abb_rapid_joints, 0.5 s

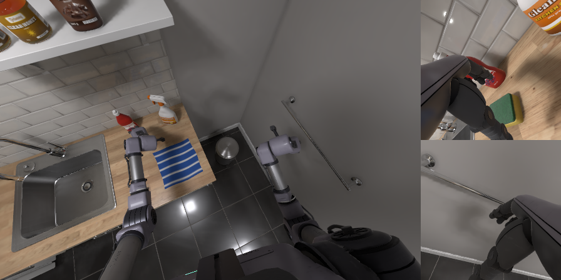R joints -10 13 116 -28 -101 93, 349 -441 1104, 16 -6 -99, -7 -100 4, 96, tips 15 -12 123, 26 105 124, 5 106 125, -16 106 122, -40 102 103. L joints 22 4 71 151 52 -164, 626 294 1010, 7 40 -91, -96 -21 -17, 96, tips 15 10 124, 26 -104 125, 5 -104 125, -16 -104 122, -39 -101 104. Torso joints 788. Base. Camera 214 -15 1795, 35 -10 -93, -27 -96 0
T_ROB_R: MoveAbsJ [-9.9,13.4,116.0,-27.7,-100.9,93.3], vmax, fine, tool0;
T_ROB_R: g_MoveTo 96.0;
T_ROB_R: Set_thumb [15.0,-12.0,123.1];
T_ROB_R: Set_index [25.9,105.4,124.4];
T_ROB_R: Set_middle [5.0,106.3,125.3];
T_ROB_R: Set_ring [-16.1,106.2,121.7];
T_ROB_R: Set_little [-39.7,102.0,103.2];
T_ROB_L: MoveAbsJ [21.8,4.4,71.4,150.7,52.5,-163.8], vmax, fine, tool0;
T_ROB_L: g_MoveTo 96.0;
T_ROB_L: Set_thumb [15.1,10.1,123.7];
T_ROB_L: Set_index [25.7,-103.7,125.1];
T_ROB_L: Set_middle [5.0,-104.3,125.3];
T_ROB_L: Set_ring [-15.9,-104.3,121.7];
T_ROB_L: Set_little [-39.5,-100.8,103.8];
Set_torso [788.3];
Set_base [0.0,0.0,0.0];

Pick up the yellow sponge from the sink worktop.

T_ROB_R: MoveAbsJ [-9.9,13.4,116.0,-27.7,-100.9,93.2], vmax, fine, tool0;
T_ROB_L: MoveAbsJ [23.6,7.5,68.0,148.9,48.1,-164.9], vmax, fine, tool0;
T_ROB_L: Set_thumb [15.1,9.4,123.9];
T_ROB_L: Set_index [25.8,-103.8,125.2];
T_ROB_L: Set_middle [5.0,-104.7,125.3];
T_ROB_L: Set_ring [-16.1,-104.3,121.7];
T_ROB_L: Set_little [-39.7,-101.0,104.2];
Set_base [-0.3,0.2,0.0];
